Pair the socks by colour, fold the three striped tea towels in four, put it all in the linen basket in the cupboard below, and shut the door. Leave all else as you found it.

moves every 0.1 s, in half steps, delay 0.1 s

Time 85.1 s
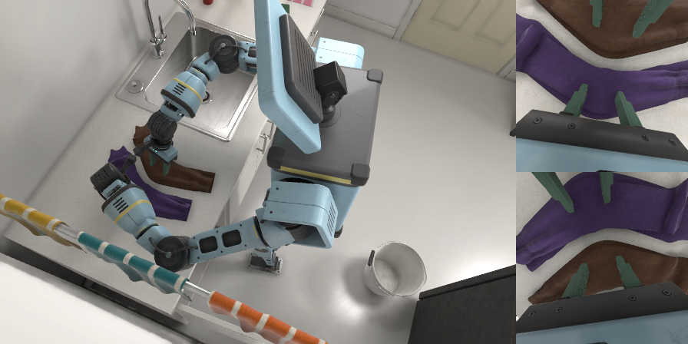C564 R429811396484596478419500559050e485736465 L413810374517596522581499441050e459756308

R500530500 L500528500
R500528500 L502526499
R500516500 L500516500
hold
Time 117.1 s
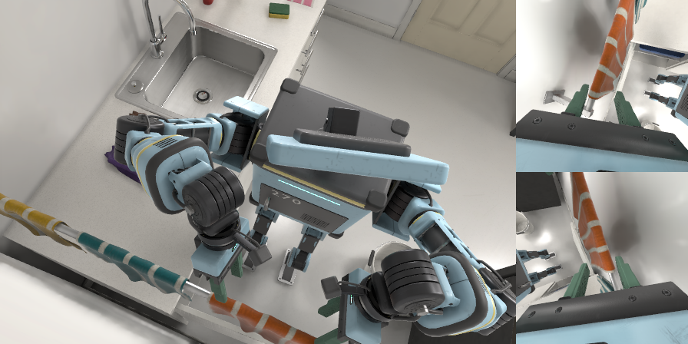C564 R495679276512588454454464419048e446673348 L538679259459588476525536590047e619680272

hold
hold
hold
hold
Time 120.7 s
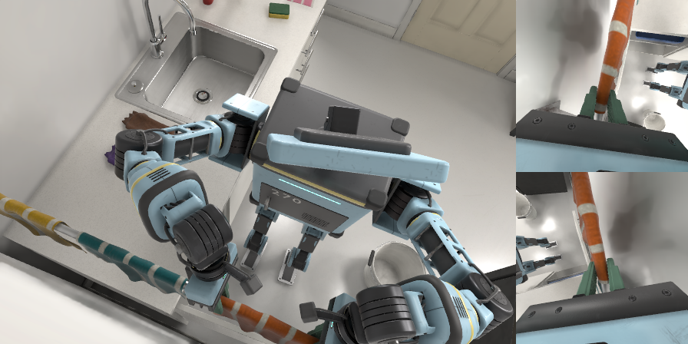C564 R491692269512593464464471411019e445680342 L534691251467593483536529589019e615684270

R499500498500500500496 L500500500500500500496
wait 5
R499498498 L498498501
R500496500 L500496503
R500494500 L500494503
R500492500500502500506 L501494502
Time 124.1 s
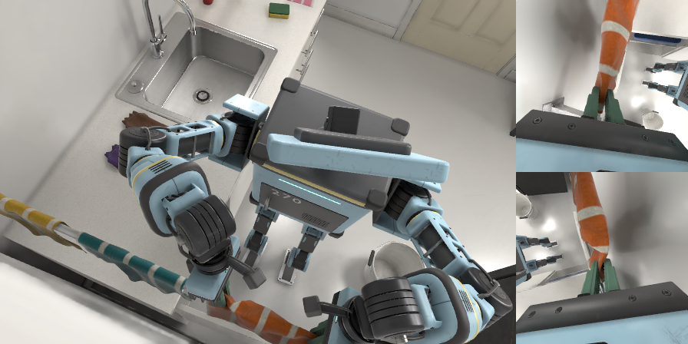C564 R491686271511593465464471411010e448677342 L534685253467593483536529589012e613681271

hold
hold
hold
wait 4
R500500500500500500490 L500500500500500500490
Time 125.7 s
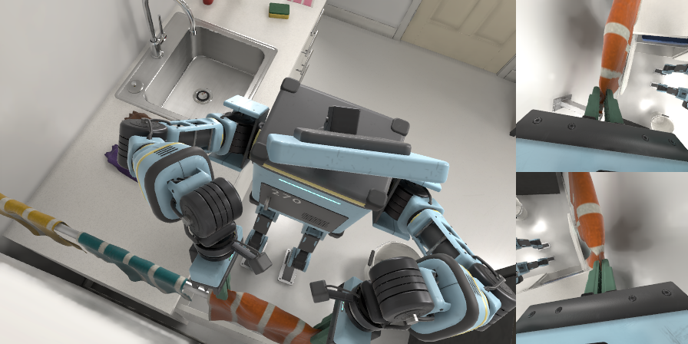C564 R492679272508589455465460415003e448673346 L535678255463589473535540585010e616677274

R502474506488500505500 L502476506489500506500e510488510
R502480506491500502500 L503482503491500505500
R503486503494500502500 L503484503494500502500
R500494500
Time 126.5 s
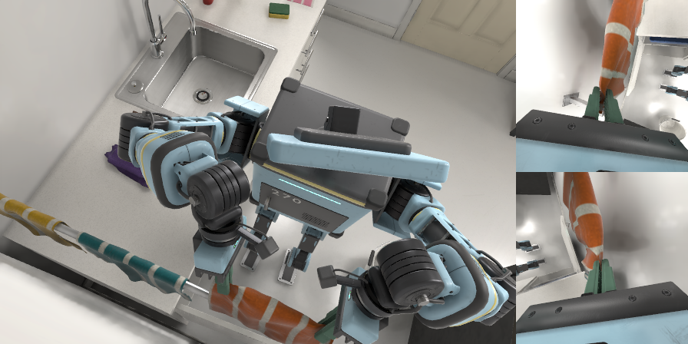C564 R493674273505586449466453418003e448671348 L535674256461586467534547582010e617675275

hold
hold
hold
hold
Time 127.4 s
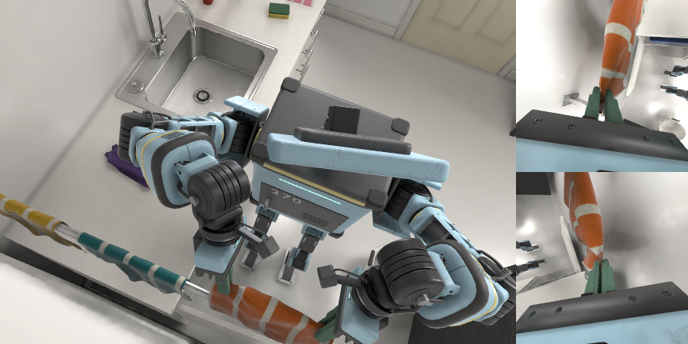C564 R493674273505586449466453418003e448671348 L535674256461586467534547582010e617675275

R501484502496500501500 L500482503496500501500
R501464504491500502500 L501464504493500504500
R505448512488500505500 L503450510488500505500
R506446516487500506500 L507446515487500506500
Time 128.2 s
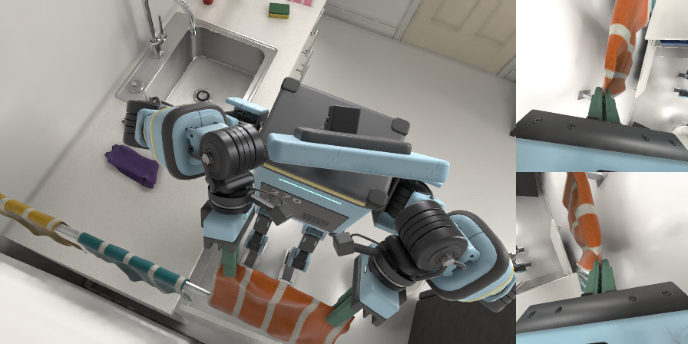C564 R495659280501579438469441425003e452665354 L538659262456579457531558575003e618669282

R520486553504500499500e505486519 L520486553504500499500
R523492556504500499500e502488522 L523490556504500499500
R520498546 L520496546503500497500e512490511
R516496536 L515496534502500499500e512490511
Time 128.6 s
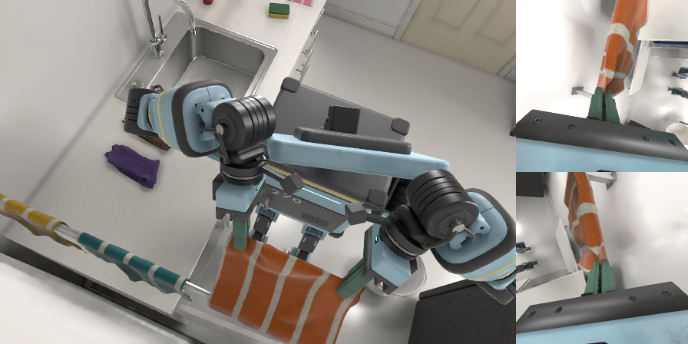C564 R500657291502580440468444424003e452663359 L543657273457580459532556576003e620666284

R508496519 L508498519e508494506
R501504504 L501504504e502500499
R497502497502500499500
hold
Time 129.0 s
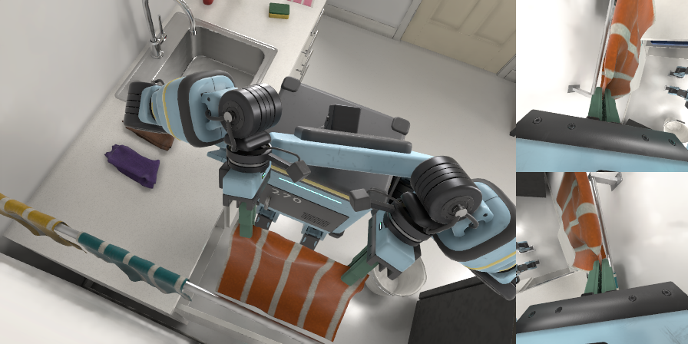C564 R501657293502580441468444423003e452662360 L544656276457580459531556577003e621666285

hold
hold
hold
R500500500
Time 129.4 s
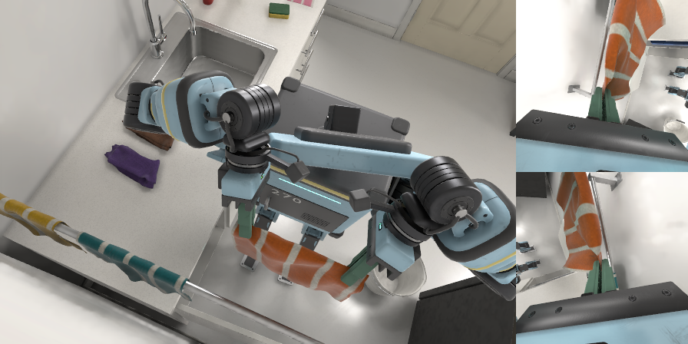C564 R501657294502580441468444423003e452662360 L544656276457580459532556577003e621666285

hold
hold
hold
hold
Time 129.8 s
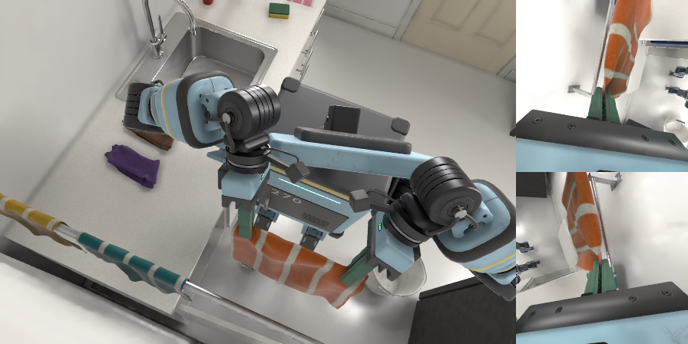C564 R501657293502580441468444423003e452662360 L544656276457580459532556577003e621666285

hold
hold
hold
hold
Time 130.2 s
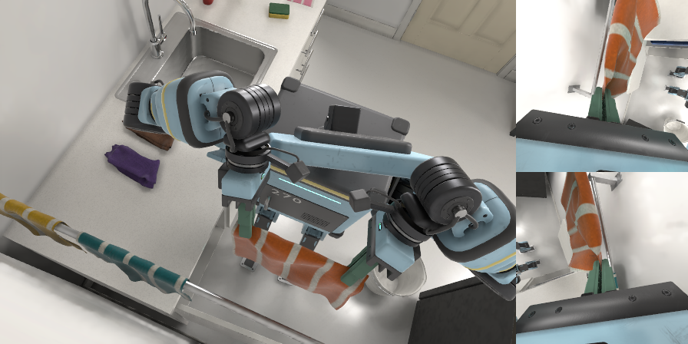C564 R501657293502580441468444423003e452662360 L544656276457580459532556577003e621666285

hold
hold
hold
hold
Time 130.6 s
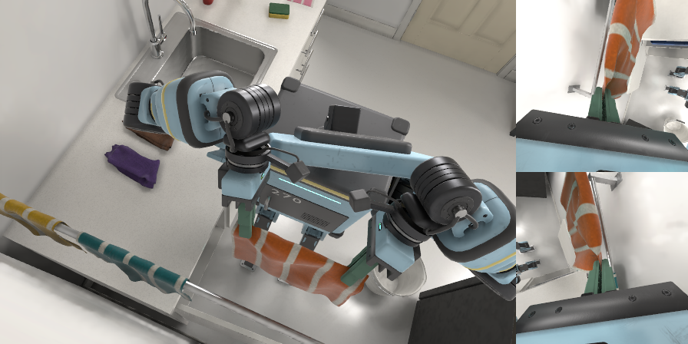C564 R501657293502580441468444423003e452662360 L544656276457580459532556577003e621666285

hold
hold
B499500498
B497499490
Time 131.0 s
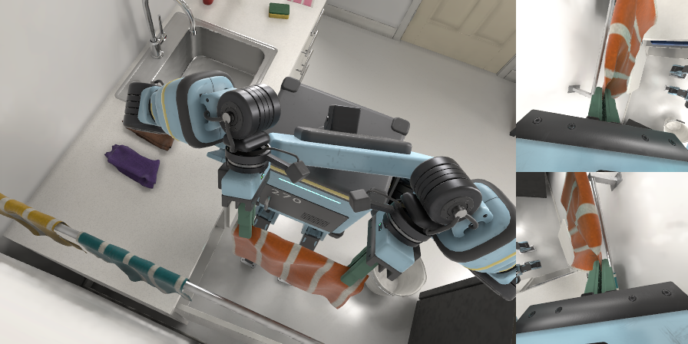C564 R501657294502580441468444423003e452662360 L543656276457580459532556577003e621666285

B493499480
B489498469
B486497459
B483497450
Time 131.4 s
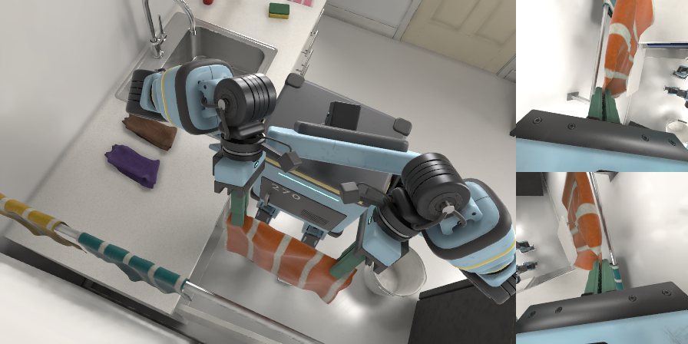C564 R496657303497580441462444426003e453662374 L537656281454581463538556574003e615666284

B480497443
B477497436
B475496430
B474496426
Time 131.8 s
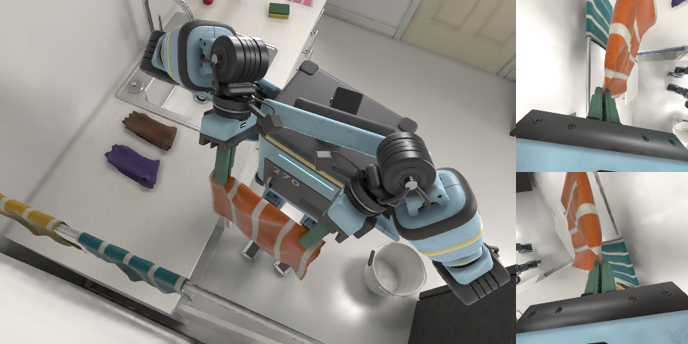C564 R487657324486580442448444435003e459662402 L524656296447581473552556565003e601666283

B473496423
B473497421
B473497421
B473496422
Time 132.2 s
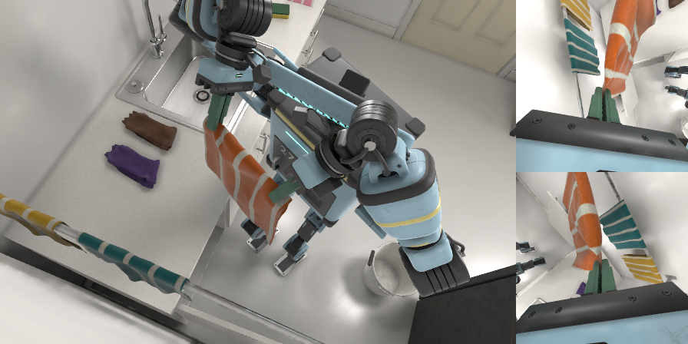C564 R483657353472580447434444449003e474662435 L511656317442581486566556551003e584666286

B474496426
B476497430
B478497436
B480497444
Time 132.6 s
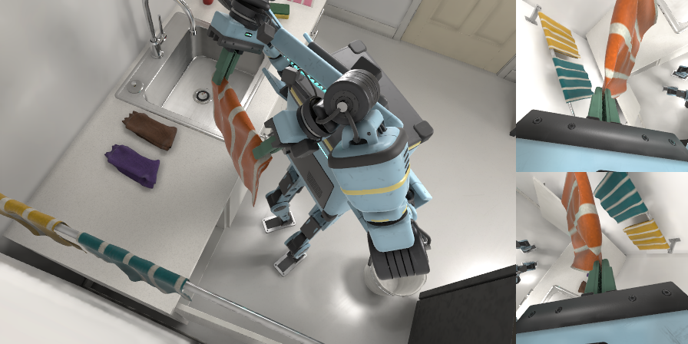C564 R486657380461580454425444465003e494662462 L505656338441581499575556535003e569666292

B483497452
B486498460
B490498469
B493498480
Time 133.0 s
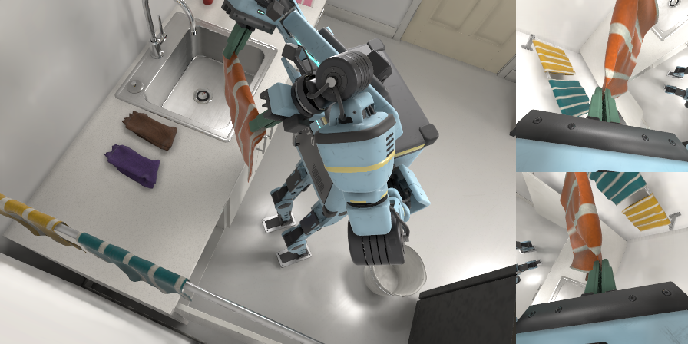C564 R490657394456580460421444474003e509662474 L504656350441580506579556526003e561666297

B497499490
hold
hold
hold
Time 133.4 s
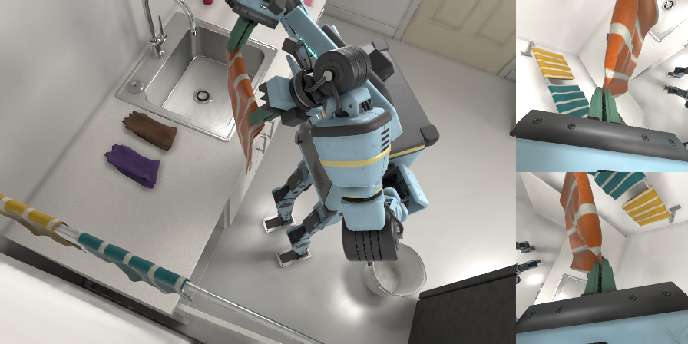C564 R490657396455580461421444476003e510662476 L503656352441580507579556524003e560666298

hold
hold
hold
hold
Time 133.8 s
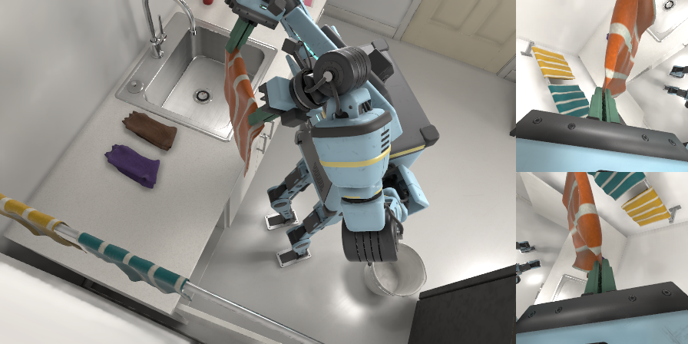C564 R490657396455580461421444476003e511662476 L504656352441580507579556524003e560666298

hold
hold
L500500500
hold
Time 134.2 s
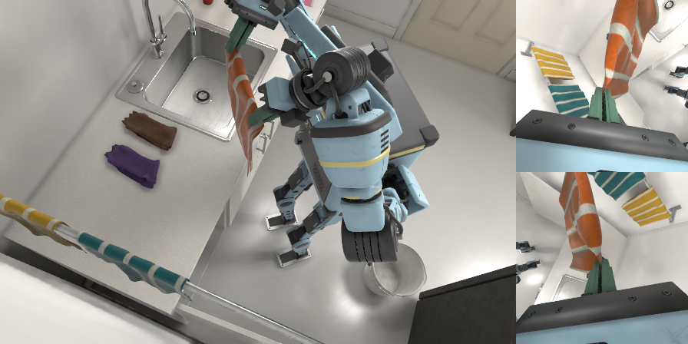C564 R490657396455580461421444476003e510662476 L504656352441580507579556524003e560666298

R500500500
hold
R496510498500498500500 L498510501500498500500
R486524496501494502500 L495524504500492500500e504504492
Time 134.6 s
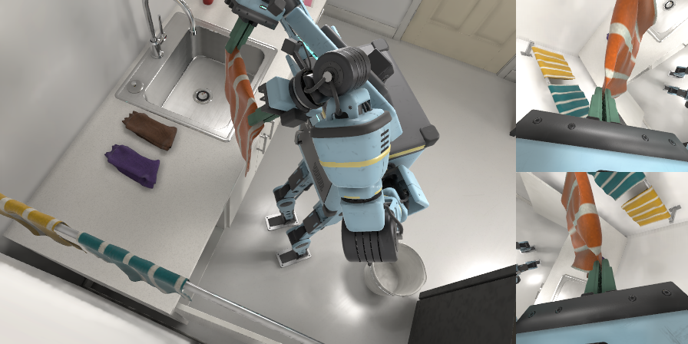C564 R490658396455580461421444475003e510663476 L504657352441580507579556525003e560666297

R472546492503488500500 L488546505502488499500e510502487
R460566486503484497500 L481566505502484499500e507506484
R455574483503482497500 L477576503503482497500
R453576484503482500500 L475578505503480497500
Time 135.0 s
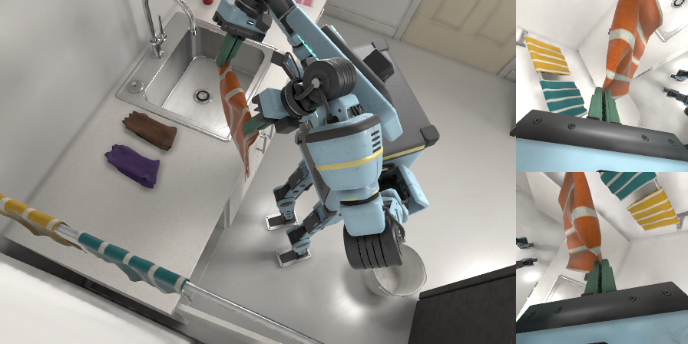C564 R482671393461582458424445465003e502670479 L500670353441581501576555534003e561668294

R454576486503482500500 L475576505503480497500
R457576486504482499500e468544511 L479576507503482497500
R456574484504482499500e472540507 L479576507503482497500
R456574484503482500500e471544506 L478576505502480499500
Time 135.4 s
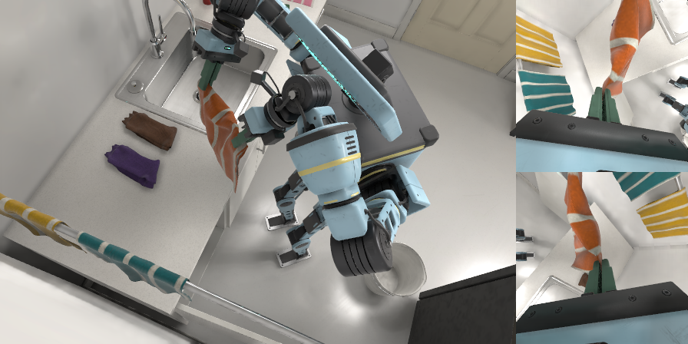C564 R473687390467583455429447454003e495680481 L495687354443582494571553546003e557672293

R453580484503482500500e470548504 L477580503500480497500
R454578486504482499500e473546502 L478578505502482496500
R454574486504484499500e475544498 L478576508503482497500
R454576486504484499500e476544496 L478578505503482497500
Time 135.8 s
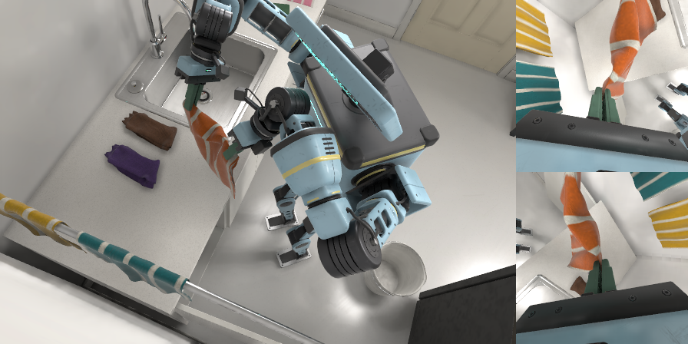C564 R463705387474585453436449443003e488690481 L490704355446583487565551557003e551675294

R454576486503482500500e478544495 L478576505503482497500
R454574486503482500500 L479576507502480499500
R454576486503482500500 L479576507502480499500e470516517
R454578486503482500500 L478576505503482497500e470518517
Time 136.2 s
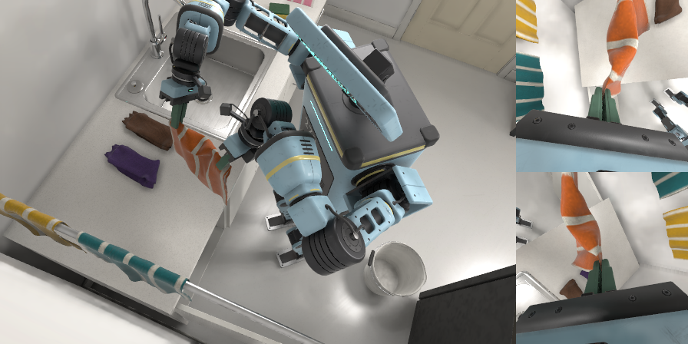C564 R453722384481586452444451433003e484700479 L485721357450584480556549567003e544679297

R454576486504482499500 L478576505503482497500
R456574484504482499500 L479576507502482499500
R456576484503484500500 L479578507503480497500e458540519
R454578486503484500500 L478576505503480497500
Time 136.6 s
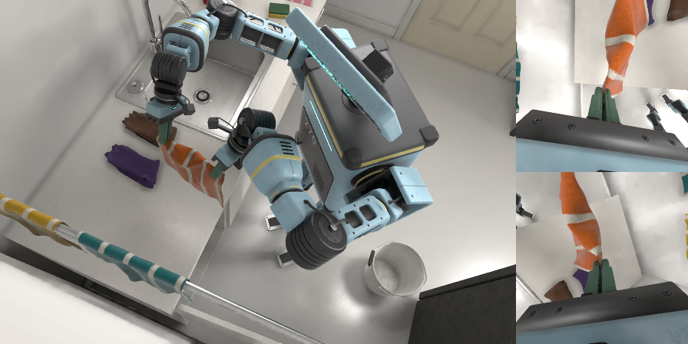C564 R443739380488587453453453425003e480710475 L481739358455586475546547575003e536686301

R454578486503482500500e490536469 L478576505503482497500
R454576486503482500500e492532465 L479576507502482499500
R463562489504486502500e493530467 L482566507502484499500
R472550492503490500500e493526472 L488550505502488499500
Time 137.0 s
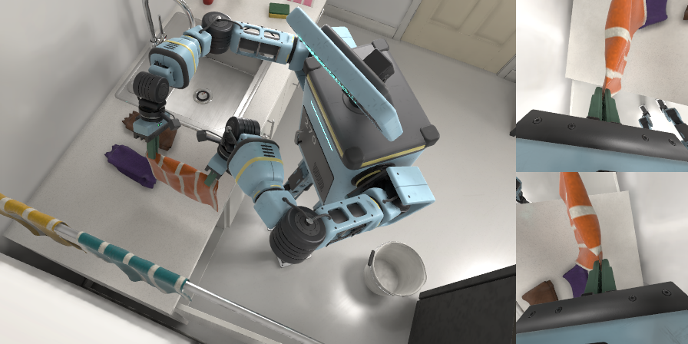C564 R434755378495589454463455418003e478718467 L476755359460587470536545582003e529694306

R483526496501494502500 L491526502502494499500
hold
R500500500 L500500500500500500500
hold
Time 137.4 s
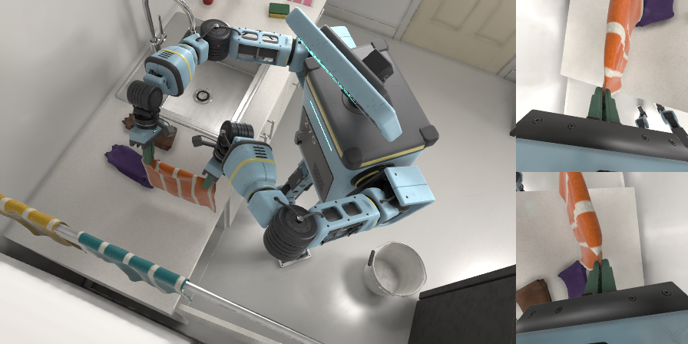C564 R432758377495589454466456417003e477719465 L475758359461587470534544583003e527696307

hold
L500500500
R500500500
R500502500 L500502500
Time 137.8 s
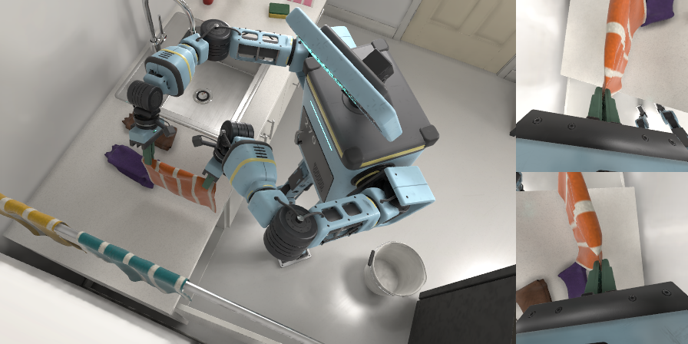C564 R432759377496589454466456417003e477720465 L475758359461587470534544583003e527696307

R497504500 L499504498
R497504500
hold
hold
